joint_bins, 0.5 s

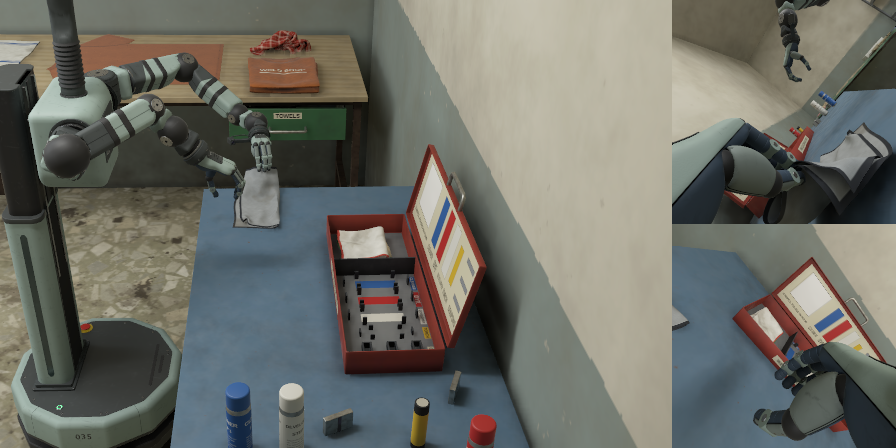R joints 156 65 52 127 70 1 -31, 455 -287 210, 9 1 -100, 100 1 9, 36, tips 13 15 104, 18 63 106, 3 64 105, -11 64 102. L joints 93 48 53 86 -27 -44 -92, 527 98 77, 10 -70 -71, -10 70 -70, 0, tips 12 -31 105, 18 -41 105, 2 -41 106, -11 -39 103. Torso joints 661. Base. Camera 590 -1962 1132, 7 85 -52, 100 -6 3

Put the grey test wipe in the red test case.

128 128 128 128 128 128 128 115 128 128 128 128 128 128 128 128 128 128 128 128 182 105 105 157 185 173 135 0 128 128 128 128 128 128 128 128 128 128 128 128 128 128 128 128
